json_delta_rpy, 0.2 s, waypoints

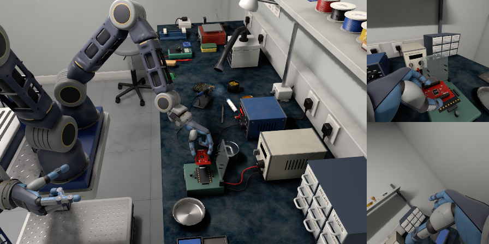R 348 -442 320, 90 44 3, 44 -90 1, 61, tips 13 -11 103, 13 89 104, 5 37 63, -9 34 56. L 674 -154 98, -1 -71 -71, -100 0 0, 25, tips 13 -13 105, 12 -63 105, 5 -38 53, -9 -36 47. Camera 570 -877 809, 5 78 -62, 100 -8 -3

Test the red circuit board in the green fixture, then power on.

{"right": {"position": {"x": 0.0, "y": -0.1, "z": -0.1}, "rotation": {"roll": 0.0, "pitch": -0.1, "yaw": 0.0}, "thumb": {"thumb_x": -0.2, "thumb_y": 0.3, "thumb_z": 0.1}, "index": {"index_x": -0.1, "index_y": 0.2, "index_z": 0.2}, "middle": {"middle_x": 0.0, "middle_y": 0.0, "middle_z": -0.1}, "ring": {"ring_x": 0.0, "ring_y": 0.0, "ring_z": -0.1}}, "left": {"position": {"x": 1.0, "y": -13.3, "z": -14.1}, "rotation": {"roll": 0.0, "pitch": 0.0, "yaw": 0.1}, "grip": 0.12, "thumb": {"thumb_x": 1.0, "thumb_y": -18.4, "thumb_z": -3.1}, "index": {"index_x": 2.2, "index_y": 18.1, "index_z": -4.0}, "middle": {"middle_x": 0.0, "middle_y": 0.0, "middle_z": -0.1}, "ring": {"ring_x": 0.0, "ring_y": 0.0, "ring_z": -0.1}}}
